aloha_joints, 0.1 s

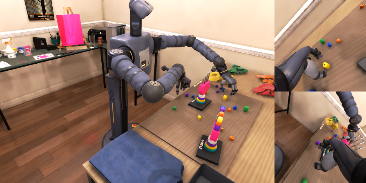R joints 83 29 -92 123 71 -49 17, 367 59 894, 1 5 -100, 16 99 5, 52, tips 15 13 124, 24 80 125, 6 80 126, -10 40 66, -22 39 60. L joints 87 56 -102 90 71 -38 27, 634 289 851, 5 -2 -100, -95 29 -5, 52, tips 15 -13 124, 24 -80 126, 6 -80 125, -10 -40 66, -21 -39 59. Torso joints 631. Base. Camera 627 -922 1458, -45 73 -51, 85 53 1
[1.523, 0.983, -1.780, 1.573, 1.235, -0.670, 0.475, 0.54, 0.015, -0.013, 0.124, 0.024, -0.080, 0.126, 0.006, -0.080, 0.125, -0.010, -0.040, 0.066, -0.021, -0.039, 0.059, 1.450, 0.506, -1.613, 2.144, 1.237, -0.864, 0.302, 0.55, 0.015, 0.013, 0.124, 0.024, 0.080, 0.125, 0.006, 0.080, 0.126, -0.010, 0.040, 0.066, -0.022, 0.039, 0.060, 0.631, 0.000, 0.000, 0.000]

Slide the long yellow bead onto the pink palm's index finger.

[1.519, 0.980, -1.779, 1.573, 1.225, -0.666, 0.485, 0.54, 0.015, -0.013, 0.125, 0.024, -0.080, 0.126, 0.006, -0.080, 0.125, -0.010, -0.040, 0.066, -0.021, -0.039, 0.058, 1.450, 0.506, -1.613, 2.143, 1.238, -0.863, 0.301, 0.55, 0.015, 0.013, 0.124, 0.024, 0.080, 0.125, 0.006, 0.081, 0.125, -0.010, 0.040, 0.066, -0.022, 0.039, 0.059, 0.631, 0.000, 0.000, 0.000]
